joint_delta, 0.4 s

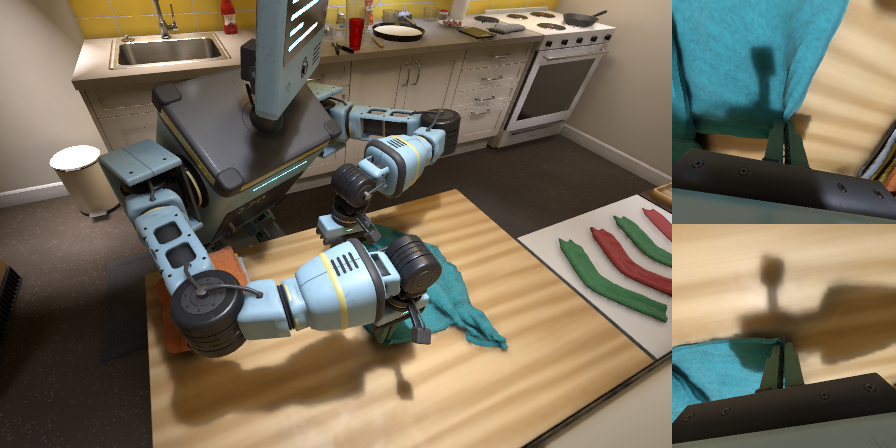R joints 127 18 -86 81 -89 100 -97, 572 -91 39, -4 -9 -100, -36 -93 10, 4. L joints 134 20 -92 120 100 -79 78, 367 1 38, -6 -13 -99, -37 -92 14, 4. Torso joints 273. Base. Camera 704 -424 648, -46 57 -68, 75 66 4

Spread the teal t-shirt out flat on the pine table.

R530527457527528516499502 L485476514498496550523502 T498 B500500500
